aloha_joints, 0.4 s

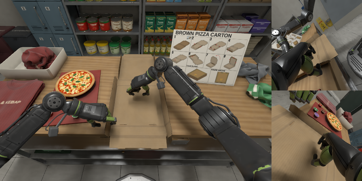R joints 52 12 -43 70 71 -81 -53, 527 -14 49, -1 1 -100, 2 100 1, 25, tips 16 19 106, 16 75 108, 6 43 74, -10 40 66, -22 39 59. L joints 18 48 -27 118 92 -71 -52, 346 128 67, 1 -25 -97, -1 97 -25, 26, tips 16 -18 106, 16 -76 108, 6 -43 74, -10 -40 66, -21 -39 60. Torso joints 431. Base. Head 0 49. Camera 101 2 578, 66 0 -75, 0 -100 0
[0.317, 0.832, -0.472, 2.057, 1.600, -1.232, -0.901, 0.27, 0.016, -0.018, 0.106, 0.016, -0.076, 0.108, 0.006, -0.043, 0.074, -0.010, -0.040, 0.066, -0.021, -0.039, 0.060, 0.909, 0.218, -0.758, 1.214, 1.244, -1.422, -0.921, 0.26, 0.016, 0.019, 0.106, 0.016, 0.075, 0.108, 0.006, 0.043, 0.074, -0.010, 0.040, 0.066, -0.022, 0.039, 0.059, 0.431, 0.000, 0.000, 0.000, -0.002, 0.850]

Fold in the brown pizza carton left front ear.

[0.241, 0.797, -0.503, 1.967, 1.577, -1.180, -1.038, 0.27, 0.016, -0.018, 0.106, 0.016, -0.076, 0.108, 0.006, -0.044, 0.074, -0.010, -0.040, 0.065, -0.021, -0.039, 0.059, 0.857, 0.179, -0.772, 1.077, 1.228, -1.327, -1.052, 0.27, 0.016, 0.019, 0.106, 0.016, 0.075, 0.108, 0.006, 0.043, 0.074, -0.010, 0.040, 0.066, -0.021, 0.039, 0.059, 0.431, 0.000, 0.000, 0.000, 0.001, 0.848]
